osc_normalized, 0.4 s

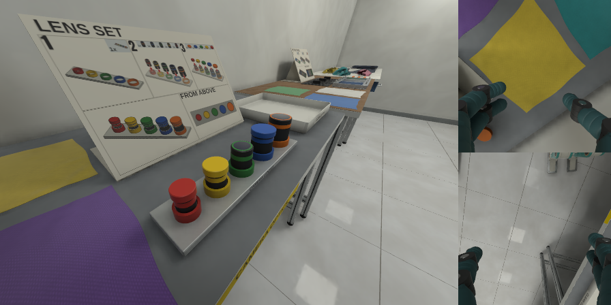R 412 -295 255, 1 0 -100, 0 100 0, 126, tips 0 -75 146, 12 74 147, -12 74 147. L 259 556 197, 0 -1 -100, -42 91 -1, 69, tips 0 44 145, 12 -43 147, -12 -42 147. Base. Head 20 32. Camera 189 30 209, 80 29 -53, 34 -94 0

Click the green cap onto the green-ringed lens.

[0.000, 0.000, 0.000, 0.000, 0.000, 0.000, -1.00, 0.000, 0.000, 0.000, 0.000, 0.000, 0.000, 0.000, 0.000, 0.000, -0.066, 0.436, -0.175, 0.000, -0.003, 0.258, -0.10, 0.000, 0.000, 0.000, 0.000, 0.000, 0.000, 0.000, 0.000, 0.000, 0.000, 0.000, 0.000, 0.000, 0.000]
